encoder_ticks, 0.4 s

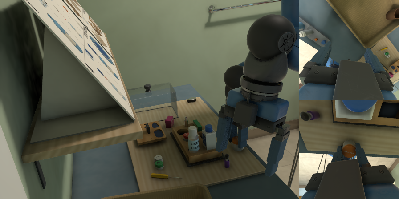R joints -5 -14 104 0 -90 11, 341 -191 839, 0 1 -100, -10 -100 -1, 36. L joints -14 28 90 0 -106 26, 612 85 1054, 20 -5 -98, 20 -98 9, 94. Torso joints 796. Base. Camera 990 422 1412, -44 -80 -41, -84 53 -12
1990,1883,3236,2052,1024,2169,36,1891,2369,3067,2049,844,2342,94,796,0,0,2048

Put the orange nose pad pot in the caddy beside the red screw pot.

1990,1881,3282,2052,980,2169,26,1891,2368,3068,2049,843,2342,94,796,0,0,2048
